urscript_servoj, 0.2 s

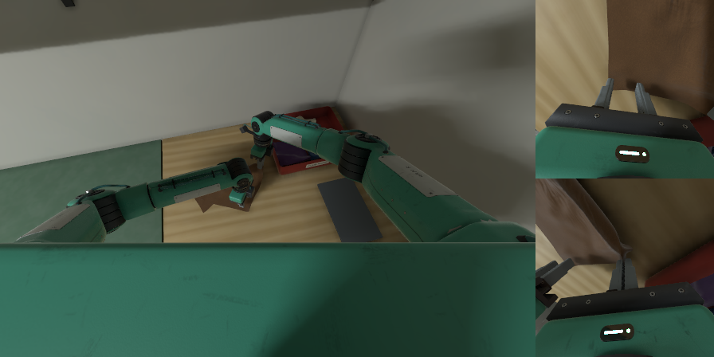R joints 59 0 -87 44 79 -76 -22, 621 31 62, -22 8 -97, 89 -39 -23, 3. L joints 39 27 -78 94 45 -81 136, 469 95 41, -1 1 -100, 94 -34 -1, 39. Torso joints 822. Base. Head 0 60. Camera 123 1 816, 50 0 -87, 0 -100 0
servoj([1.0382, -0.0009, -1.5240, 0.7689, 1.3748, -1.3177, -0.3901]) # right
rq_move(249) # right
servoj([0.6892, 0.4797, -1.3556, 1.6487, 0.7841, -1.4221, 2.3712]) # left
rq_move(166) # left
set_torso([0.822])
set_base([0.000, 0.000, 0.0000])
set_head([-0.0009, 1.0462])

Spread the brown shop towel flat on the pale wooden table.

servoj([1.0380, -0.0011, -1.5237, 0.7682, 1.3754, -1.3179, -0.3912]) # right
rq_move(246) # right
servoj([0.6801, 0.4602, -1.3595, 1.6164, 0.7715, -1.4048, 2.3663]) # left
set_base([0.000, 0.000, -0.0005])
set_head([0.0006, 1.0464])
